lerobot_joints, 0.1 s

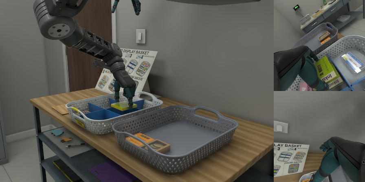R joints 122 12 -129 77 -59 104 -7, 543 -148 463, 9 2 -100, -54 -84 -7, 96, tips 15 -12 123, 21 106 124, 4 106 125, -13 107 122. L joints 52 16 -93 78 90 -88 -118, 332 31 82, 0 1 -100, 100 -1 0, 50, tips 15 -2 125, 15 -90 126, 6 -45 63, -10 -42 56. Torso joints 591. Base. Camera -386 589 367, 73 -64 -25, -66 -75 0
{"right_j1.pos": 121.9, "right_j2.pos": 11.8, "right_j3.pos": -128.6, "right_j4.pos": 77.5, "right_j5.pos": -58.8, "right_j6.pos": 103.6, "right_j7.pos": -7.3, "right_grip.pos": 100, "right_thumb_x.pos": 14.9, "right_thumb_y.pos": -12.0, "right_thumb_z.pos": 123.1, "right_index_x.pos": 21.1, "right_index_y.pos": 105.6, "right_index_z.pos": 124.2, "right_middle_x.pos": 3.9, "right_middle_y.pos": 106.3, "right_middle_z.pos": 125.3, "right_ring_x.pos": -12.5, "right_ring_y.pos": 106.7, "right_ring_z.pos": 121.6, "left_j1.pos": 52.4, "left_j2.pos": 16.0, "left_j3.pos": -92.7, "left_j4.pos": 77.6, "left_j5.pos": 89.9, "left_j6.pos": -87.6, "left_j7.pos": -118.4, "left_grip.pos": 52, "left_thumb_x.pos": 15.3, "left_thumb_y.pos": -2.2, "left_thumb_z.pos": 124.5, "left_index_x.pos": 15.0, "left_index_y.pos": -90.3, "left_index_z.pos": 125.8, "left_middle_x.pos": 6.3, "left_middle_y.pos": -44.8, "left_middle_z.pos": 63.5, "left_ring_x.pos": -9.9, "left_ring_y.pos": -42.3, "left_ring_z.pos": 56.4, "t1.pos": 590.7, "forward.pos": 0.0, "left.pos": 0.0, "turn_left.pos": 0.0}

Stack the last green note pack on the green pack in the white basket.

{"right_j1.pos": 121.9, "right_j2.pos": 11.8, "right_j3.pos": -128.6, "right_j4.pos": 77.5, "right_j5.pos": -58.8, "right_j6.pos": 103.6, "right_j7.pos": -7.3, "right_grip.pos": 100, "right_thumb_x.pos": 14.9, "right_thumb_y.pos": -12.0, "right_thumb_z.pos": 123.1, "right_index_x.pos": 21.1, "right_index_y.pos": 105.6, "right_index_z.pos": 124.3, "right_middle_x.pos": 3.9, "right_middle_y.pos": 106.3, "right_middle_z.pos": 125.3, "right_ring_x.pos": -12.6, "right_ring_y.pos": 106.7, "right_ring_z.pos": 121.6, "left_j1.pos": 52.0, "left_j2.pos": 15.6, "left_j3.pos": -92.8, "left_j4.pos": 76.6, "left_j5.pos": 89.6, "left_j6.pos": -87.2, "left_j7.pos": -119.0, "left_grip.pos": 36, "left_thumb_x.pos": 15.8, "left_thumb_y.pos": -17.8, "left_thumb_z.pos": 124.5, "left_index_x.pos": 15.8, "left_index_y.pos": -75.1, "left_index_z.pos": 126.2, "left_middle_x.pos": 6.3, "left_middle_y.pos": -44.8, "left_middle_z.pos": 63.4, "left_ring_x.pos": -9.9, "left_ring_y.pos": -42.3, "left_ring_z.pos": 56.3, "t1.pos": 590.6, "forward.pos": 0.2, "left.pos": 0.0, "turn_left.pos": 0.0}
